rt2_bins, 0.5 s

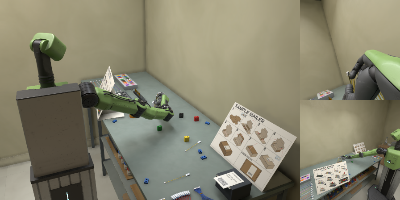R 459 -708 134, 94 25 -25, 35 -71 61, 6, tips 18 32 106, 18 62 108, 6 44 74, -10 40 66. Base. Camera -1169 2 913, 85 -34 -41, -38 -92 -1

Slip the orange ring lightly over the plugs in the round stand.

0 108 124 153 121 126 143 238 128 128 128 128 128 128 128 128 128 128 128 128 128 128 128
